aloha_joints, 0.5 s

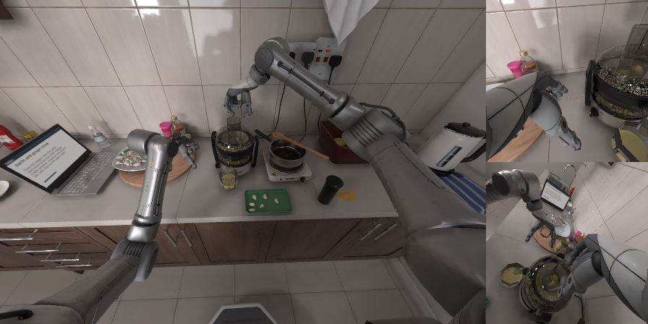R joints 77 35 -43 86 85 -78 -6, 718 -16 302, 1 0 -100, 37 93 0, 14, tips 16 30 122, 18 73 124, 6 47 80, -11 43 71. L joints 30 12 -3 112 24 -92 42, 686 177 132, 8 -50 -86, -99 -15 0, 101, tips 9 7 134, 25 -110 136, 6 -110 136, -11 -110 132. Torso joints 795. Base. Head -3 43. Camera 141 -2 599, 73 -4 -68, -5 -100 0
[0.530, 0.214, -0.060, 1.949, 0.417, -1.599, 0.737, 0.97, 0.009, 0.007, 0.134, 0.025, -0.110, 0.136, 0.006, -0.110, 0.136, -0.011, -0.110, 0.132, 1.352, 0.615, -0.756, 1.508, 1.482, -1.370, -0.104, 0.13, 0.016, 0.030, 0.122, 0.018, 0.073, 0.124, 0.006, 0.047, 0.080, -0.011, 0.043, 0.071, 0.795, 0.000, 0.000, 0.000, -0.051, 0.749]

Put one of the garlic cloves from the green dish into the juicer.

[0.531, 0.214, -0.060, 1.947, 0.416, -1.598, 0.737, 0.97, 0.009, 0.008, 0.134, 0.025, -0.110, 0.136, 0.006, -0.110, 0.136, -0.011, -0.110, 0.132, 1.135, 0.794, -0.711, 1.853, 1.559, -1.346, -0.168, 0.07, 0.017, 0.036, 0.122, 0.018, 0.068, 0.123, 0.006, 0.047, 0.079, -0.011, 0.043, 0.071, 0.795, 0.000, 0.000, 0.000, -0.051, 0.749]
